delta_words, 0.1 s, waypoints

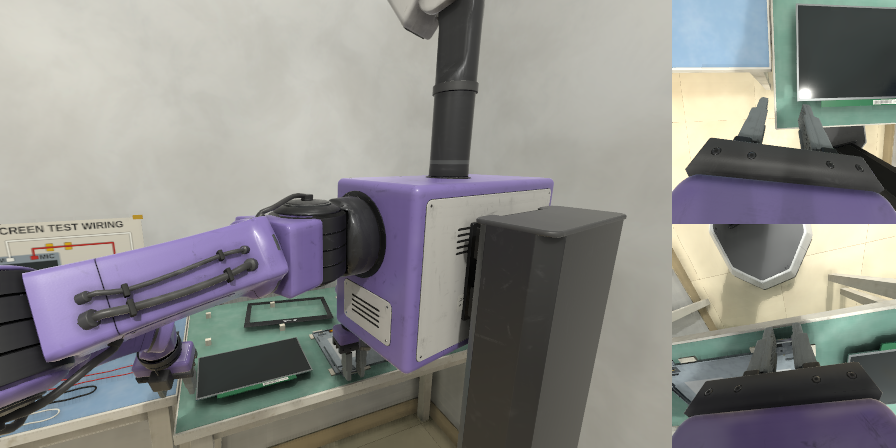R 47 510 662, 0 100 -1, -93 0 -38, 25. L -324 463 551, -8 91 42, 98 0 19, 44. Base. Camera 538, 0 21 98, 100 -1 0

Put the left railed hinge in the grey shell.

R left 6 down 2 away 13 tipaway 0 close 10 L away 1 B500500501
